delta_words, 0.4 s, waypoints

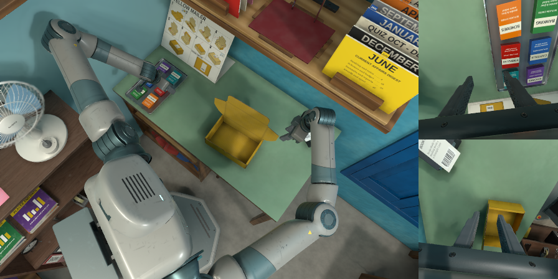R 337 1114 437, -21 97 15, -57 0 -82, 40. L -212 1244 746, 22 94 25, -76 0 65, 68. Base. Camera 1369, 0 94 35, 100 0 0

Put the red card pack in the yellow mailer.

R right 0 L left 46 down 31 away 52 cw 1 B500500500
